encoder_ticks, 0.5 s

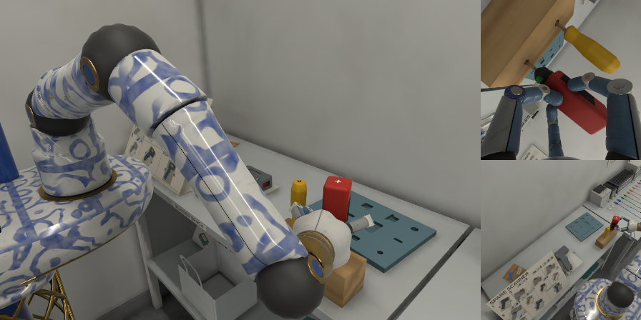R joints 86 65 6 74 62 83 -143, 355 -462 949, 87 38 -31, 26 19 95, 24, tips 0 -6 122, 26 5 131, -27 -1 130. Torso joints 574. Base. Camera -73 -743 1303, 57 71 -42, 77 -64 -5
3023,2785,2114,2888,2752,2998,427,24,0,-6,122,26,5,131,-27,-1,130,574,0,0,2048

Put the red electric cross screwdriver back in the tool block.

3036,2790,2110,2873,2744,3013,429,97,0,-57,146,49,28,147,-49,29,146,574,0,0,2048
